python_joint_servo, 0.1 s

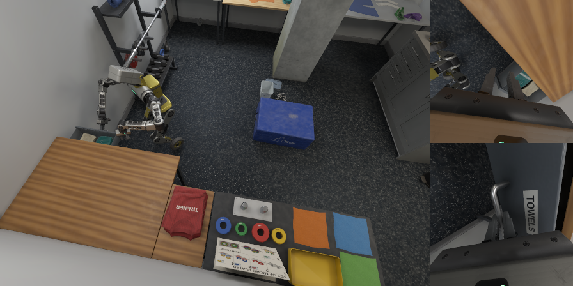R joints 66 44 -97 90 44 -22 -55, 555 -129 705, 58 45 -67, 53 41 74, 10. L joints 119 69 -112 116 -83 73 -63, 434 270 922, 26 -16 -95, 91 -30 30, 26. Torso joints 307. Base. Camera 436 1408 2361, -34 -34 -87, -73 68 2
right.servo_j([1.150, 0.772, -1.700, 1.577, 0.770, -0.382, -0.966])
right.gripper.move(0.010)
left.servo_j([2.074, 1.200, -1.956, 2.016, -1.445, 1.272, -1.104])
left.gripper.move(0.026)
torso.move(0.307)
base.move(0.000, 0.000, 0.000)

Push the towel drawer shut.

right.servo_j([1.171, 0.688, -1.715, 1.477, 0.820, -0.364, -0.983])
right.gripper.move(0.000)
left.servo_j([2.072, 1.197, -1.956, 2.009, -1.442, 1.271, -1.109])
